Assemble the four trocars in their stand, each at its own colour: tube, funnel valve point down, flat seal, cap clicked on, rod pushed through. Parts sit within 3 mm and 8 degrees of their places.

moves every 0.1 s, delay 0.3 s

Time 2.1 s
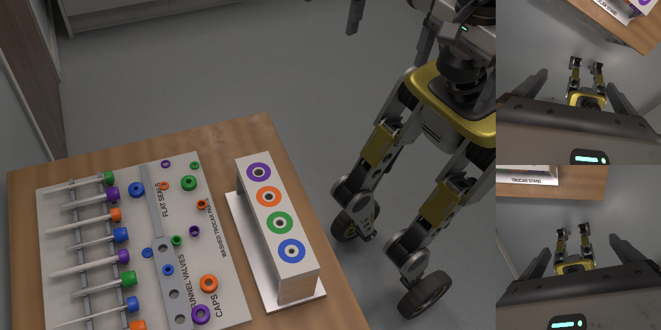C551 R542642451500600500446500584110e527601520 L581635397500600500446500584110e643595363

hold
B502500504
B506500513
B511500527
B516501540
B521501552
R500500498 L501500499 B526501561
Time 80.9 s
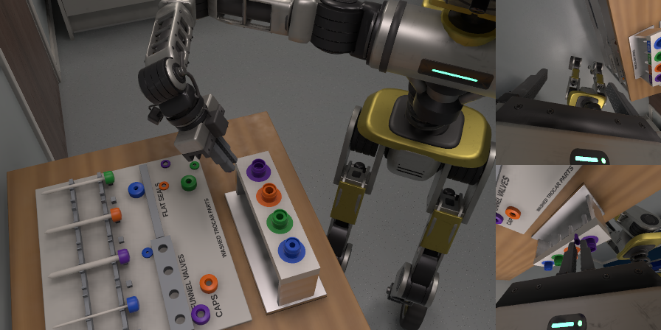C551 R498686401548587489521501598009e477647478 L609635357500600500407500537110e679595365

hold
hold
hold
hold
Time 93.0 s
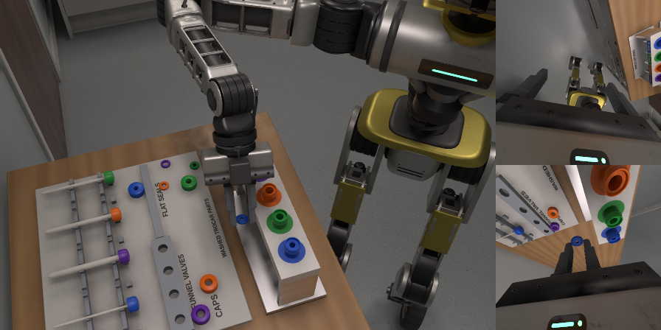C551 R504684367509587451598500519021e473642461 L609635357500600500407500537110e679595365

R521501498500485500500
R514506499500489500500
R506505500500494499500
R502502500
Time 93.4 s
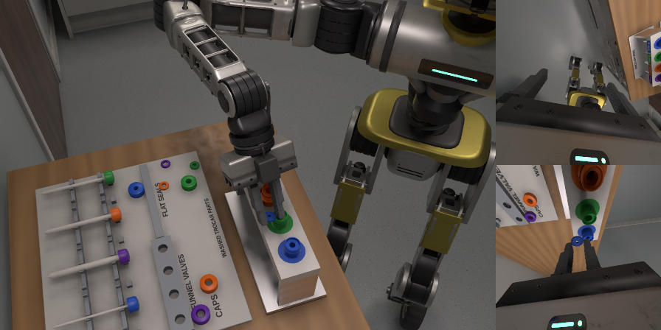C551 R516681366523587455589500546021e472640455 L609635357500600500407500537110e679595365

R500500500500500500500
hold
hold
hold
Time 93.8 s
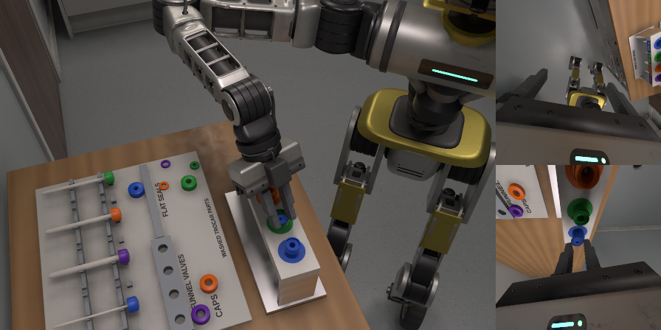C551 R520683366528586458584500555021e472640453 L609635357500600500407500537110e679595365

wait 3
R504501493e500494493
R508503486
R510507484
R510510486
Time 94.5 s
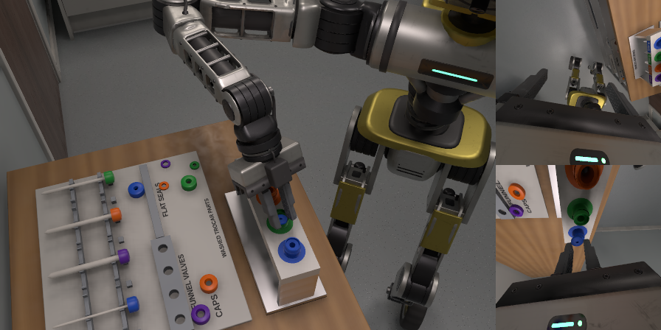C551 R520683366528587458584500555021e472640453 L609635357500600500407500537110e679595365

R507510491
R504509495
R501507497
R500505498
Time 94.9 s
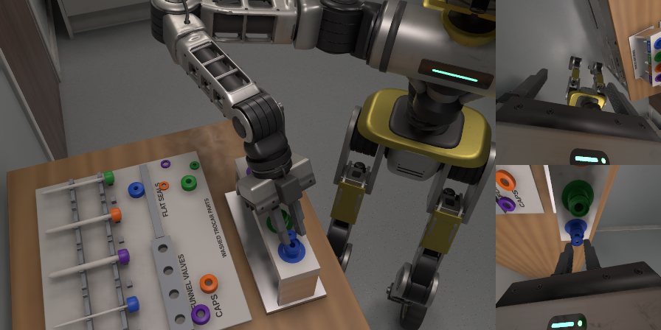C551 R524686359527587458584500555021e472638445 L609635357500600500407500537110e679595365

R501503500
R502502500
R501501499
hold
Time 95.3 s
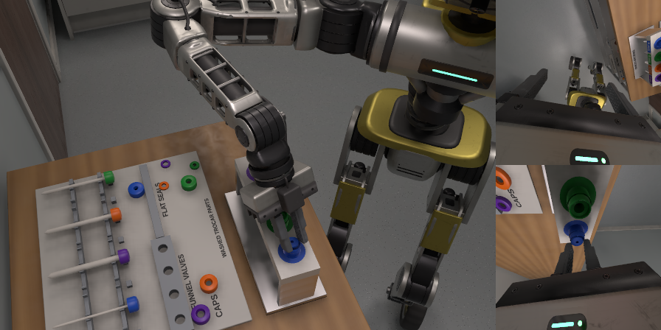C551 R524689358527587458584500555021e473639443 L609635357500600500407500537110e679595365

R499500499
R499501500
hold
R500501501500500500510
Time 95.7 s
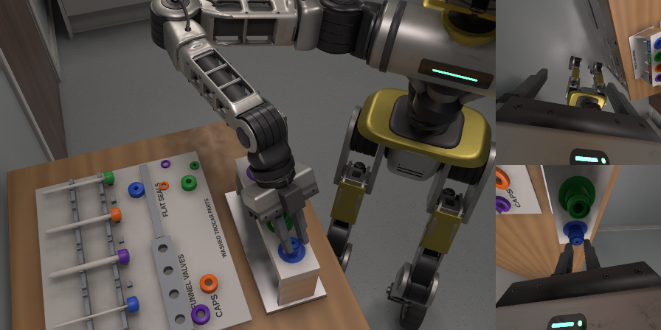C551 R525689358528587458584500555021e473639443 L609635357500600500407500537110e679595365

R500501501500500500507
hold
hold
hold
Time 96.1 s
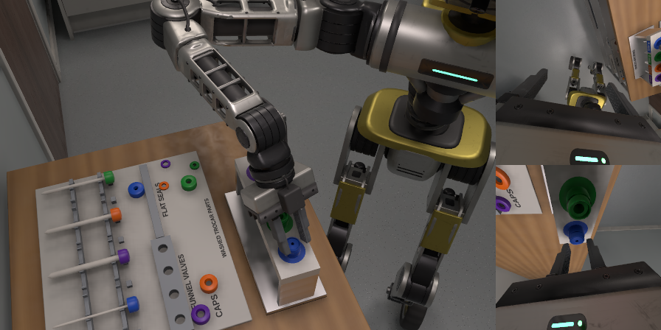C551 R525689358528587458584500555031e473639443 L609635357500600500407500537110e679595365

hold
R499490501
R497481504500498500500
R488481518500496500500
R478487532500494500500
R472495541500492500500
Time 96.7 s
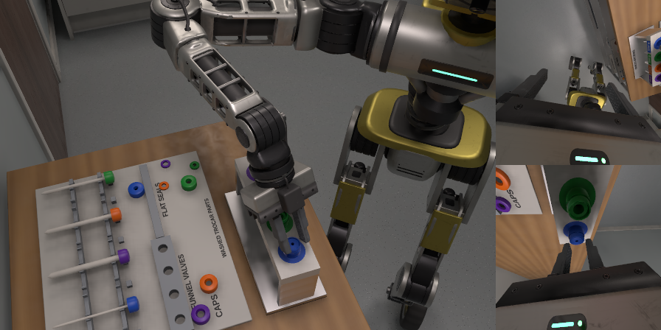C551 R524688358528586458584500555028e473639443 L609635357500600500407500537110e679595365

R470502543501491500500
R470508544501491500500
R471510544500491500500
R471512544500492500500
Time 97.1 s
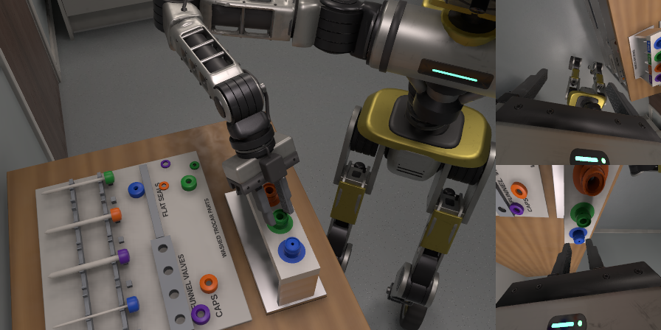C551 R516682370531586460579500561028e472641458 L609635357500600500407500537110e679595365

R471514543501492500500
R471516542501492500500e518513534
R471517542501492500500e518514530
R471519541500492500500
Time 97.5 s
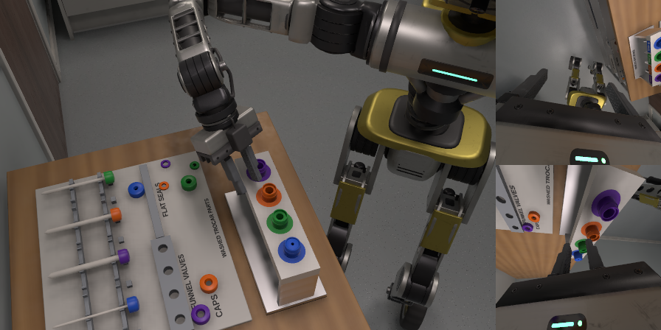C551 R504685388535586464571501571028e477647479 L609635357500600500407500537110e679595365

R472521541500491500500
R473524540501491500500
R474526538501492501500
R476531534501492501500e509505510
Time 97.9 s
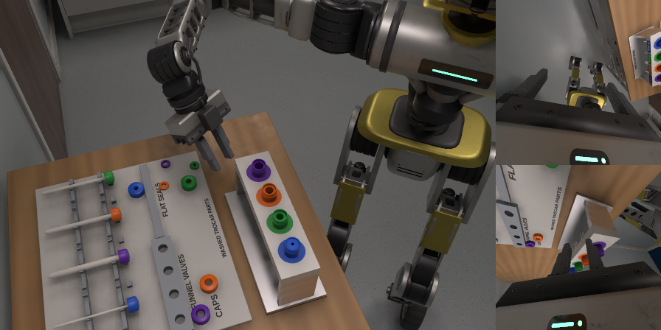C551 R491693406540586468562500579028e485653494 L609635357500600500407500537110e679595365

R479534530500492501500
R486532520500493500500
R493526511501495500500
R497515504
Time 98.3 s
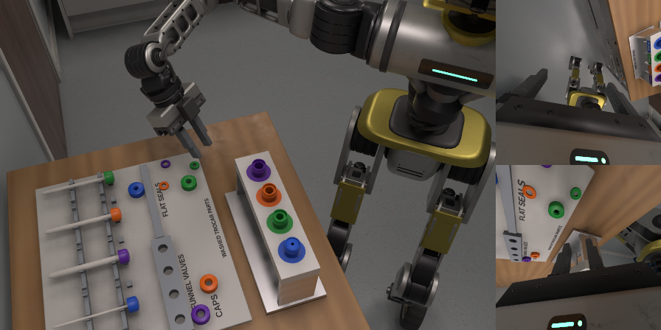C551 R480704423543586474552500586028e491654500 L609635357500600500407500537110e679595365

hold
hold
hold
hold
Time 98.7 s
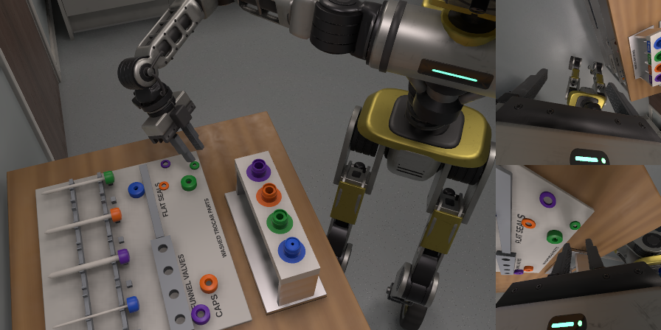C551 R476715429545586478545500589028e491654500 L609635357500600500407500537110e679595365

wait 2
R501508500
R501515499
R500518499
R500516500
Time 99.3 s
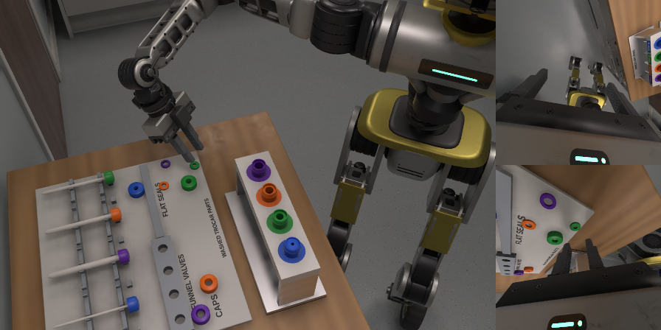C551 R476715429545587478545500589028e491654500 L609635357500600500407500537110e679595365

R500512501
R500508500
hold
hold
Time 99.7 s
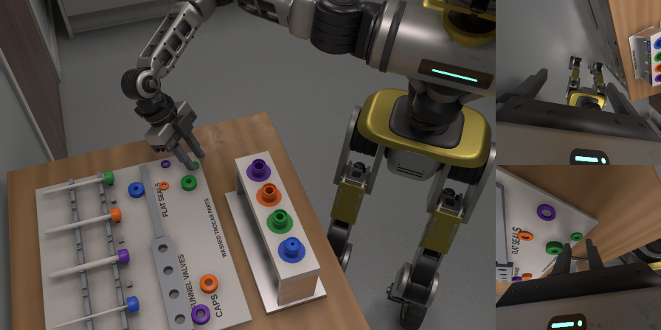C551 R477722428545587478545500589028e489654499 L609635357500600500407500537110e679595365

hold
R500500500499500500497
R500500500500500500496
R500500500500500500500
R500500500500500500497e502504502
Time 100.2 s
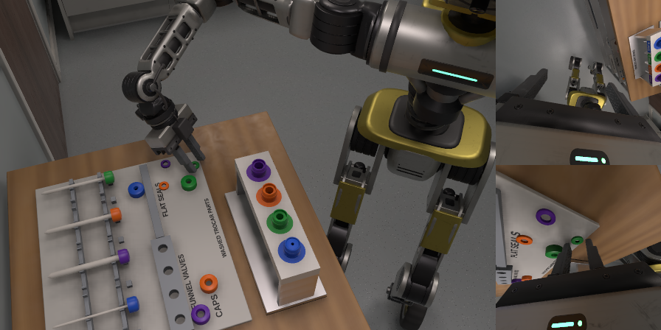C551 R476724428545587478545500589028e489654498 L609635357500600500407500537110e679595365

hold
R500500500500500500497
hold
hold
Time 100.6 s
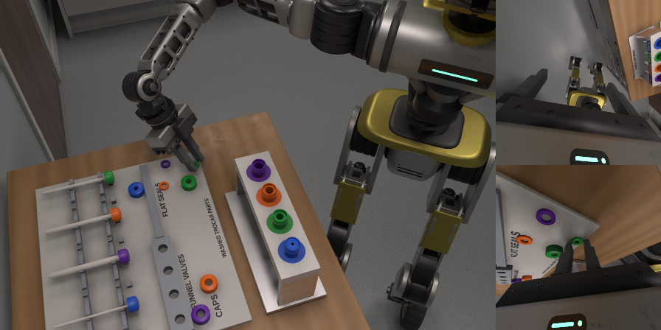C551 R476724428545586477545500589021e489654499 L609635357500600500407500537110e679595365

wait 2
R500489500
R501476498
R506463492
R512456484
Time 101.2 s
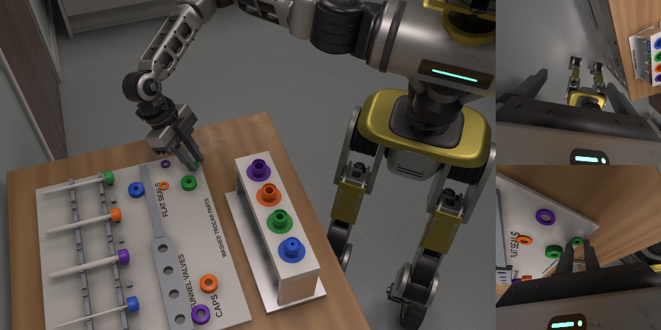C551 R476724428545586477545500589020e489655499 L609635357500600500407500537110e679595365

R518455475e494499493
R522459469e489500486
R525464465
R526467462
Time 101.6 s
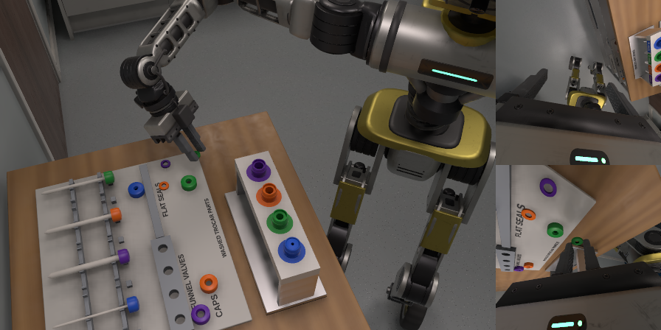C551 R479710425545587477545500589020e490654500 L609635357500600500407500537110e679595365

R528471460
R529474459
R530477458
R530479457
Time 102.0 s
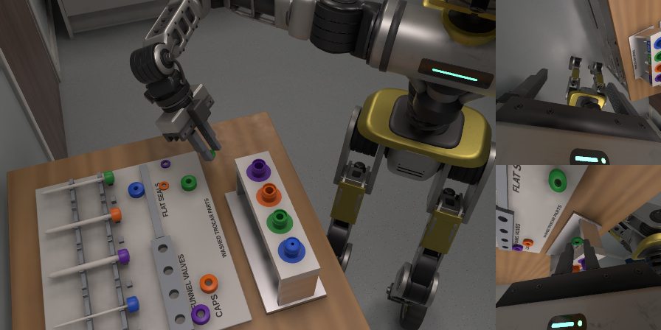C551 R489693411544587478545500589020e484652492 L609635357500600500407500537110e679595365

R531484456
R530489458
R524499466
R516507477
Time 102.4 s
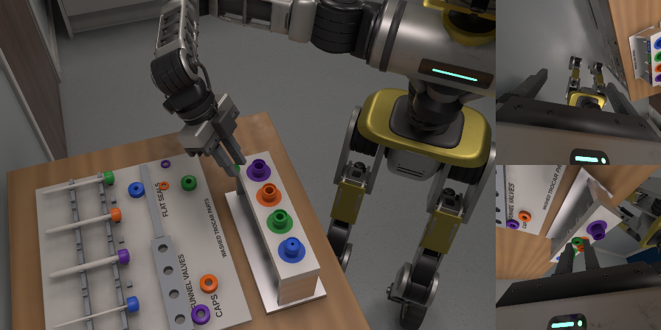C551 R502683393545587478545500589020e476646476 L609635357500600500407500537110e679595365

R507507489
hold
hold
R500500500
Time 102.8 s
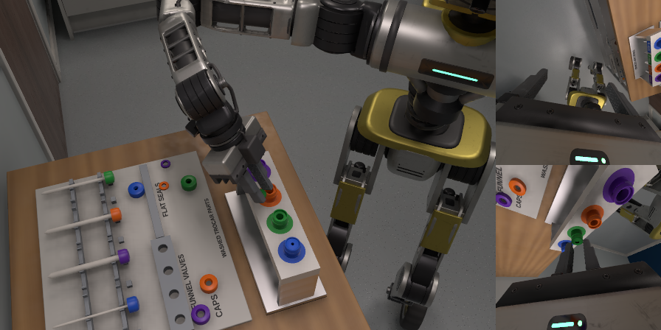C551 R512682378545587478545499589020e472642460 L609635357500600500407500537110e679595365

hold
hold
hold
hold
hold
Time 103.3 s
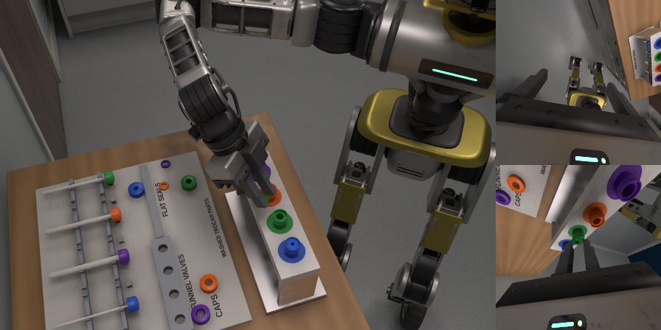C551 R513683377545586477545500589020e472642460 L609635357500600500407500537110e679595365

R507501497
R513503493
R516507491e499496489
R515510493e500495489
R511509495
R506508497
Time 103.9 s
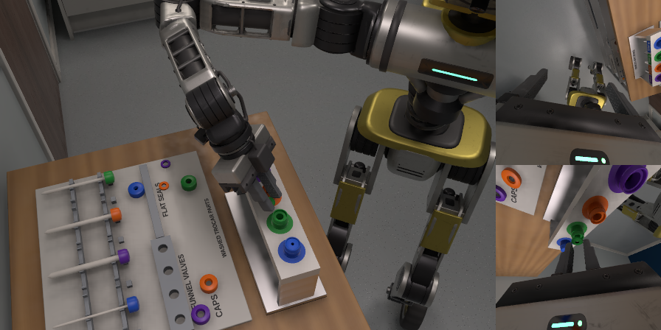C551 R516684375545586477545500589020e472642458 L609635357500600500407500537110e679595365

R503507499
R501506500
R501504500
R501502500
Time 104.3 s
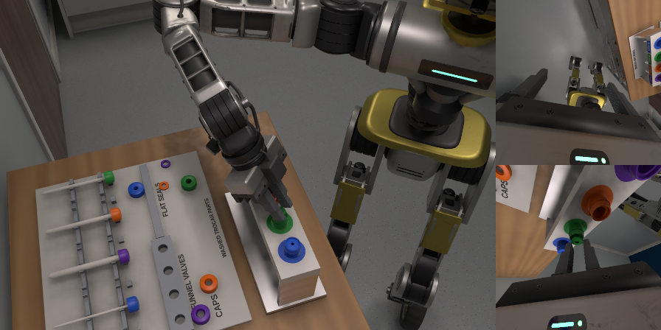C551 R520687373545586477545500589020e472641454 L609635357500600500407500537110e679595365

hold
R501500499
R500500499
R499501499
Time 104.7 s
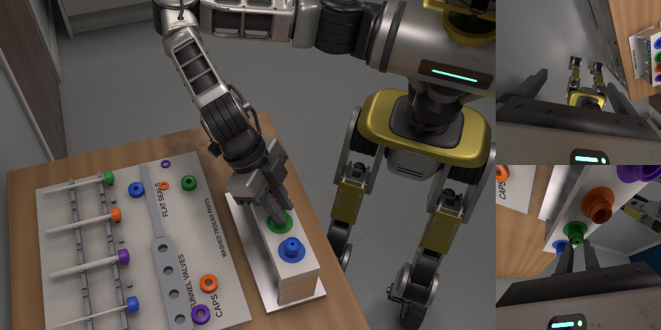C551 R521689373545586477545500589020e472641454 L609635357500600500407500537110e679595365

hold
R500501501500500500508
hold
hold
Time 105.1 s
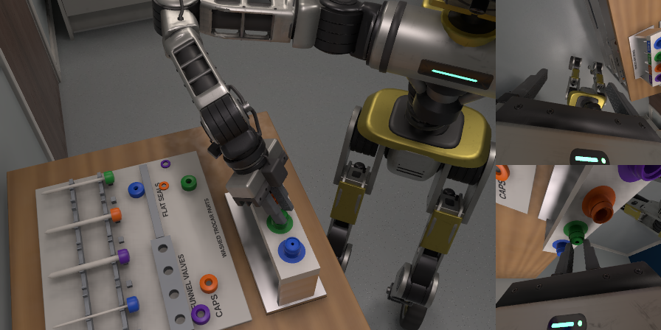C551 R521689373545586477545500589020e472641453 L609635357500600500407500537110e679595365

R500500500
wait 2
R499490500
R496482503500499500500
R483484512500498500500
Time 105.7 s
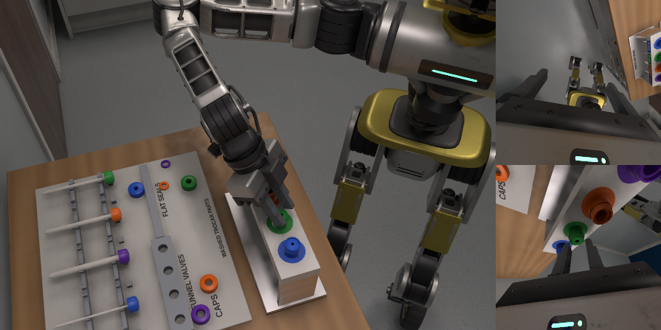C551 R521689373545586477545500589028e472641454 L609635357500600500407500537110e679595365

R469493521500496500500
R460502527500495500500
R459509529500495500500
R460514528500496500500
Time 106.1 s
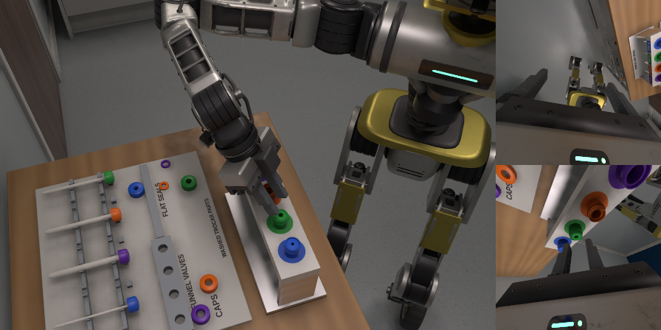C551 R516684377545587478543500590028e472641457 L609635357500600500407500537110e679595365

R460517528500496501500
R460519528501495501500
R461520527501495500500
R461521526500495500500
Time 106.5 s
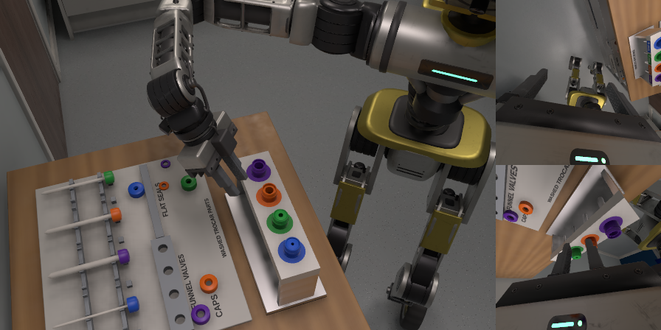C551 R498688389547586481537501593028e474645470 L609635357500600500407500537110e679595365

R461522526500495501500
R462523527501495501500
R464525526501496500500
R465528524500496500500
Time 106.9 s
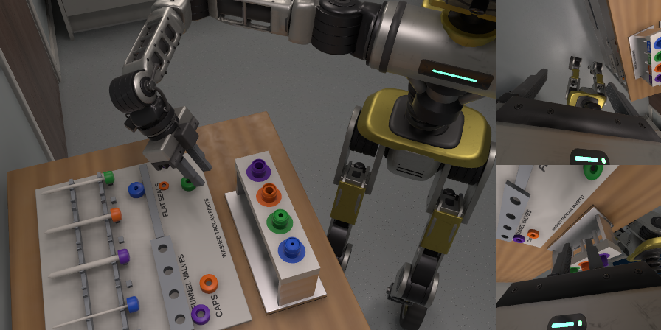C551 R482696400548586484530501595028e476648477 L609635357500600500407500537110e679595365

R468529522500495501500
R476526516500496501500
R486521510500497501500
R494513505
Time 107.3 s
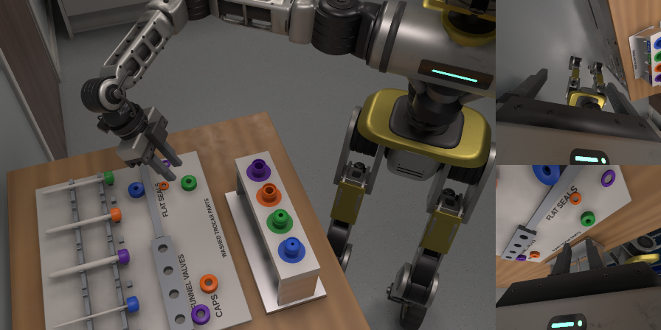C551 R466707411549586488524500597028e477648479 L609635357500600500407500537110e679595365

hold
hold
hold
hold
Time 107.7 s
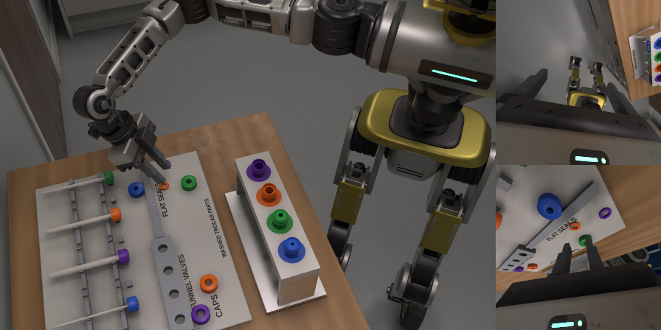C551 R461715415549587490520500598028e476648476 L609635357500600500407500537110e679595365

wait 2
R500508499
R500515499
R500518500500500499500
R500516500
R500512500
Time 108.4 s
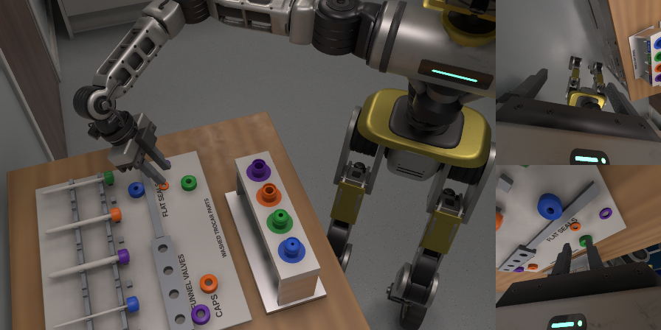C551 R461716415548587490520500598028e476648476 L609635357500600500407500537110e679595365

R500508500
hold
R500501500
R500500500
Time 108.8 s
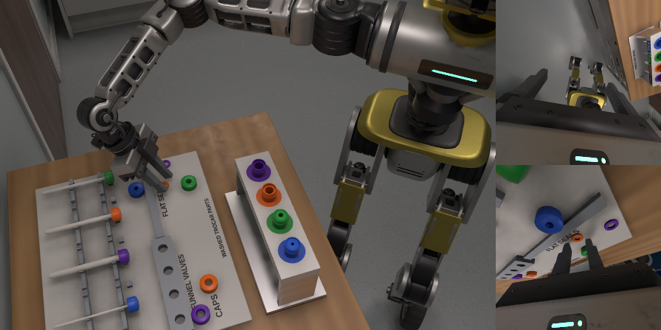C551 R461723415549586490520500598028e475649473 L609635357500600500407500537110e679595365

R500500500500500500497
R500500500500500500496
hold
R500500500500500500497
